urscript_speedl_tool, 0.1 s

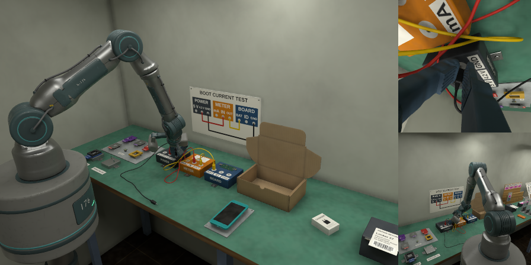R -155 685 1369, -9 83 55, -99 -2 -13, 10. Base. Camera 1606, -2 39 92, 100 6 0

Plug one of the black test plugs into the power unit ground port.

speedl(in_tool([0.005, -0.003, 0.001, -0.02, 0.41, 0.01]), a=5)
rq_move(255)
set_base([0.000, 0.000, 0.00])
